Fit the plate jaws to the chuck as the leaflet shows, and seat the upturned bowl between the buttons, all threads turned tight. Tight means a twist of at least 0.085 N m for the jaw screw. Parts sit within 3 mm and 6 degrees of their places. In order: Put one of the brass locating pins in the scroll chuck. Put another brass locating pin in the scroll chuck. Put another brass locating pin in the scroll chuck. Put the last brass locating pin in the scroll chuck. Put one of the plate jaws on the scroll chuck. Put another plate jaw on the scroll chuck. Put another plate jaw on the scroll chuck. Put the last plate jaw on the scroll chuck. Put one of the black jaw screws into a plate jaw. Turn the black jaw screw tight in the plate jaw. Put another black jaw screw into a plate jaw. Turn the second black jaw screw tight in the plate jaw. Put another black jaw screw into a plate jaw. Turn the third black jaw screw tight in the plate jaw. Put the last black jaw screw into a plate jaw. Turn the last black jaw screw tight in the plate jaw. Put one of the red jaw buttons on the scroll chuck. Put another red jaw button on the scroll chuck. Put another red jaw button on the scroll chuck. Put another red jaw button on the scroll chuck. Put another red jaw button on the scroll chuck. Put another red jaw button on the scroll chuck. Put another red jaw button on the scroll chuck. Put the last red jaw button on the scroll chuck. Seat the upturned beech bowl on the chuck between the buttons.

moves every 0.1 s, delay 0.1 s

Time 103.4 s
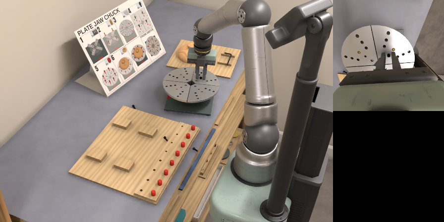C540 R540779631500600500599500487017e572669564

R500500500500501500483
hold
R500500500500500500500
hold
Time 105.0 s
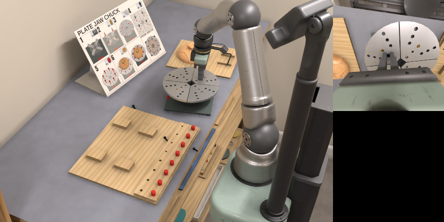C540 R541779631500600500468500405009e563669560

R499500500500553500500
R499500500500553500500
R499500500500552500500
R499500500500552500500
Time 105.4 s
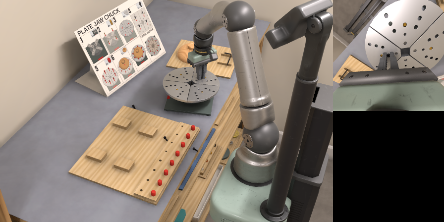C540 R541779631500600500409500458009e559669559

R499500500500553500500
R499500500500553500500
R499500500501553500500
R499500500501553500500
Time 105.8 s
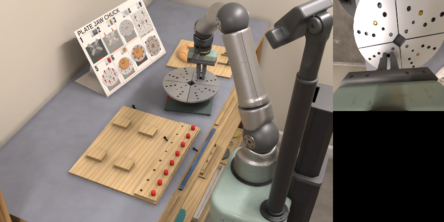C540 R541779631500600500407500536009e554670558

R499500500500553500500
R499500500500553500500
R499500500500553500500
R499500500500553500500
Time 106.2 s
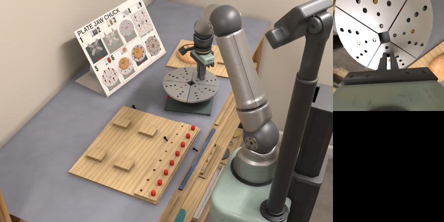C540 R541779631500600500463500593009e548671556

R499500500500553500500
R499500500500552500500
R499500500501553500500
R499500500501553500500
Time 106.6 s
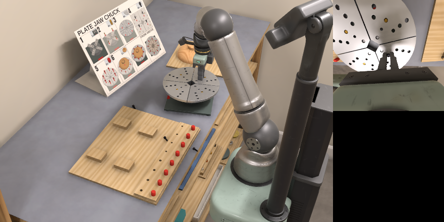C540 R541779631500600500541500591009e542673554

R499500500500549500500
R499500500500530500500
R499500500500510500500
hold
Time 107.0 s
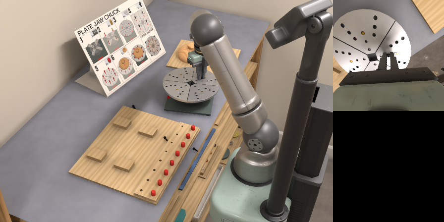C540 R541779631500600500589500546009e535676552

hold
R499500500500493500510
R499500500500484500508
R499500500500468500500
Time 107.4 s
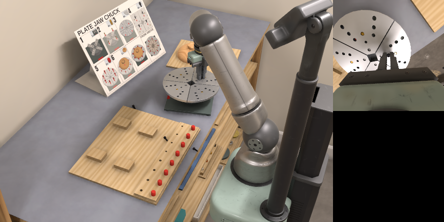C540 R540779631500600500586500551019e536676553

R501500500500454500500
R501500500500449500500
R500500500500448500500
R500500500500448500500
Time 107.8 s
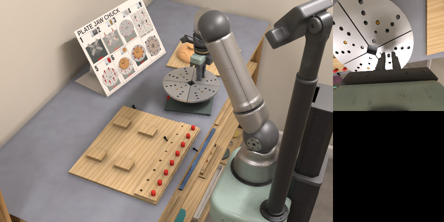C540 R540779632500600500544500590017e541673554

R500499500500448500500
R500500500499448500500
R500500500499449500500
R500500500500449500500
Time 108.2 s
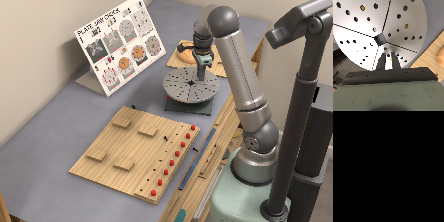C540 R540779631500600500466500594017e548671556

R500499500500448500500
R500500500500448500500
R500500500500449500500
R501500500499449500500
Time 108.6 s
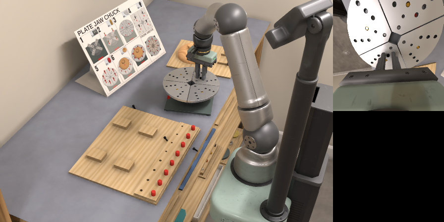C540 R540779632500600500409500542017e554670557

R500500500499448500500
R500500500500448500500
R500500500500448500500
R500500500500448500500
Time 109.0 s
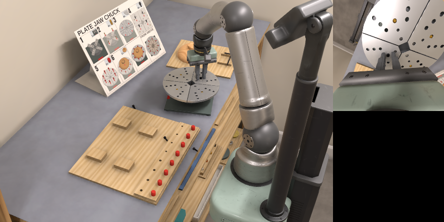C540 R540779631500600500406500465017e558669559

R500500500500449500500
R500500500500449500500
R500500500500448500500
R500500500500448500500
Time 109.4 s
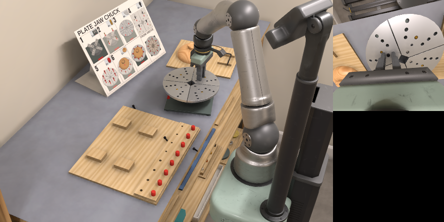C540 R540779632500600500468500405017e564669561

R500500500500449500500
R500500500500449500500
R500500500500448500500
R500499500500448500500
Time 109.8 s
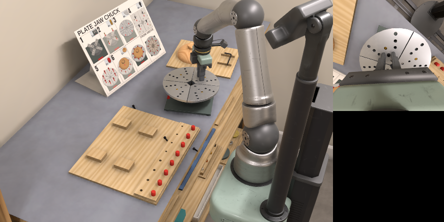C540 R540779631500600500536500407017e567669562

R500500500500449500500
R501500500500449500500
R500500500500452500500
R500500500500470500500
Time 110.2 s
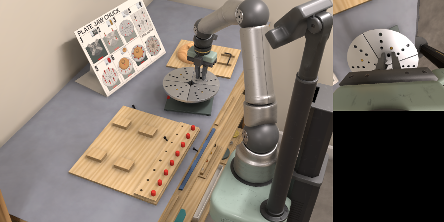C540 R540779631500600500592500461017e571669563

hold
R500500500500499500500
R500500500500500500483
hold
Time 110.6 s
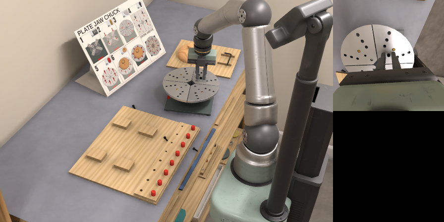C540 R540779631500600500599500486017e572669564

hold
hold
R499500500500504500500
R499500500500523500500
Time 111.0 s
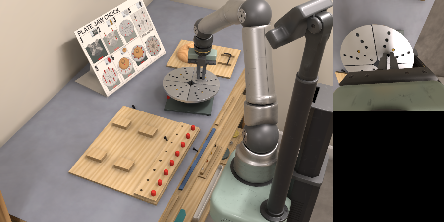C540 R541779631500600500599500486009e572669564

R499500500500543500500
R499500500500551500500
R499500500500552500500
R499500500500553500500
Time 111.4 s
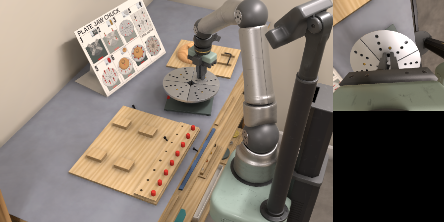C540 R541779631500600500571500430009e569669563

R499500500500553500500
R499500500500553500500
R499500500500553500500
R499500500500553500500
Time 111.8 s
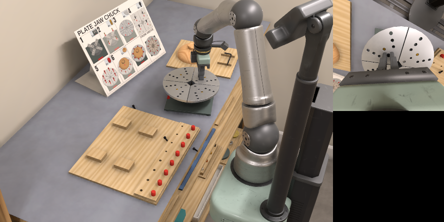C540 R541779631500600500498500400009e565669561

R499500500501553500500
R499500500501553500500
R499500500500553500500
R499500500500553500500
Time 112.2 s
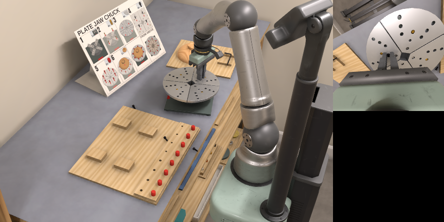C540 R541779631500600500426500432009e561669560

R499500500500553500500
R499500500500553501500
R499500500500553501500
R499500500500553500500
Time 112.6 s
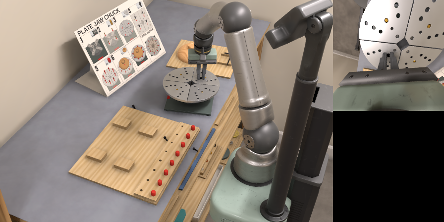C540 R541779631500600500400500507009e557669558

R499500500500552500500
R499500500500552500500
R499500500500553500500
R499500500501553500500
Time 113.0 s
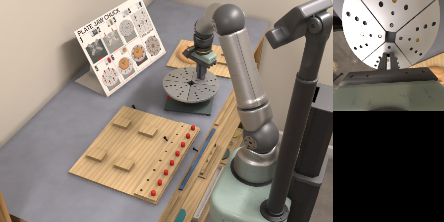C540 R541779631500600500436500577009e551670557

R499500500501553500500
R499500500500553500500
R499500500500553500500
R499500500500553500500
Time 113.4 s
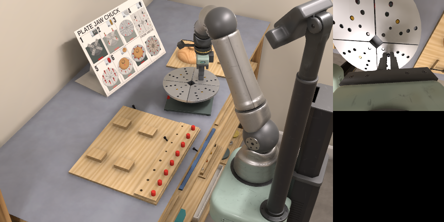C540 R541779631500600500522500598009e544672554

R499500500500553500500
R499500500500553500500
R499500500500549500500
R499500500500530500500
